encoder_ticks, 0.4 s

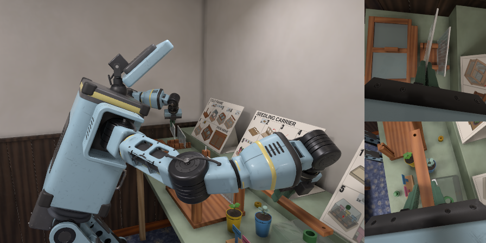R joints 91 71 -45 60 -76 110 -94, 466 -566 202, 3 52 -86, 100 -5 0, 29. L joints 126 65 -103 100 -114 97 110, 517 497 173, 12 49 -86, 98 -22 1, 3. Torso joints 428. Base. Camera -53 -1082 580, 37 90 -22, 93 -38 0
3081,2859,1531,2730,1187,3298,978,29,3483,2790,873,3186,752,3155,3305,3,428,0,0,2048

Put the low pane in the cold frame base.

3091,2861,1535,2733,1187,3305,983,0,3547,2797,862,3350,776,3154,3261,0,423,0,0,2048
